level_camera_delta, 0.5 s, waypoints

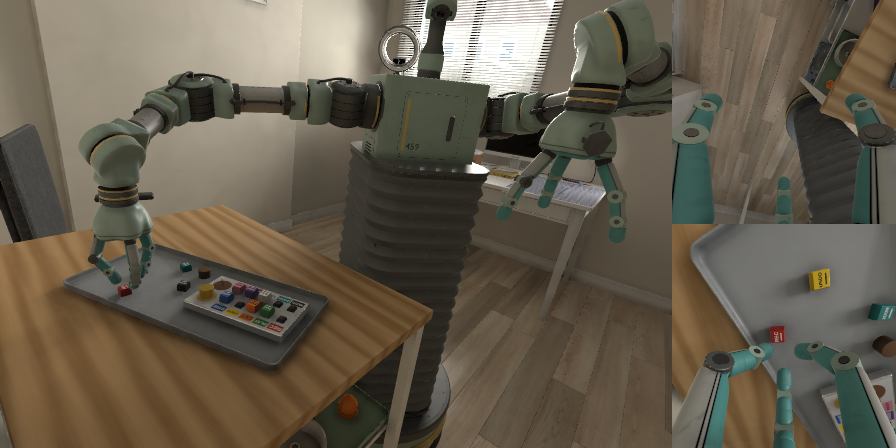R -359 370 593, 0 100 0, 98 0 22, 28, tips 0 -23 147, 19 11 146, -19 11 147. L 346 144 507, 0 100 0, -99 0 -15, 142, tips 0 82 147, 71 -41 147, -71 -41 147. Base. Camera 419, 3 35 93, 100 -10 0

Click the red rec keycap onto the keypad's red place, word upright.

R489506501499495501501t500500499i500500500m500500500 L501500501500500500500 B500500500
